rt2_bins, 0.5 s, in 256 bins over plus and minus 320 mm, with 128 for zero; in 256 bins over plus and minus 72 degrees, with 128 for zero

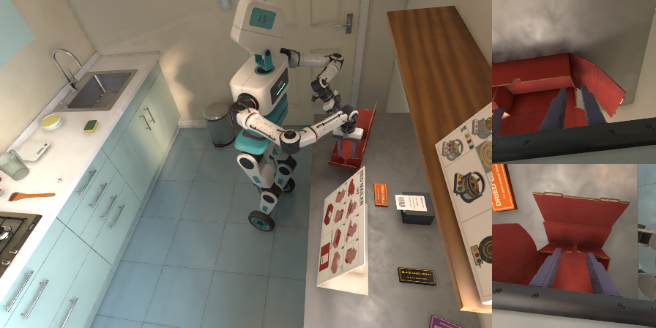R 525 -99 84, 3 -2 -100, -100 -1 -3, 53. L 460 119 106, 59 4 -80, -7 100 0, 30. Base. Camera 764 -1188 1279, -43 53 -73, 87 47 -17

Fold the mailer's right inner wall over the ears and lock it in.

0 128 128 128 128 128 128 148 149 129 101 128 129 128 224 128 128 128
